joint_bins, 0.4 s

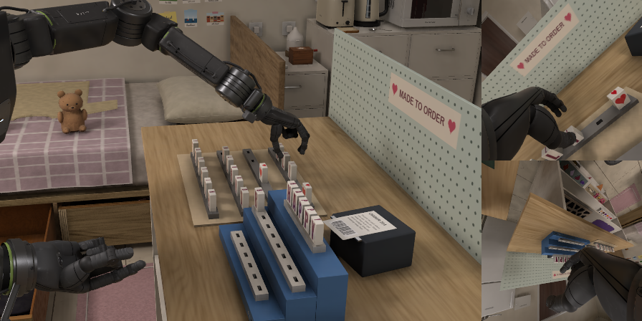R joints 32 102 -64 131 -113 -18 50, 453 -296 225, 94 23 25, 2 70 -71, 29, tips 12 11 104, 12 68 105, 5 37 62, -9 34 56, -18 33 50. L joints 97 59 -123 84 43 -36 77, 632 409 99, 18 5 -98, -94 -28 -19, 36, tips 12 -15 105, 20 -64 105, 5 -63 105, -8 -34 55, -18 -33 50. Torso joints 766. Base. Camera 650 -930 627, -9 92 -38, 99 10 1

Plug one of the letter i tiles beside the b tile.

128 128 128 128 128 128 128 92 128 128 128 128 128 128 128 128 128 128 128 128 128 128 128 120 126 128 113 130 141 124 114 128 128 128 128 128 128 128 128 128 128 128 128 128 128 128 128 128 128 128
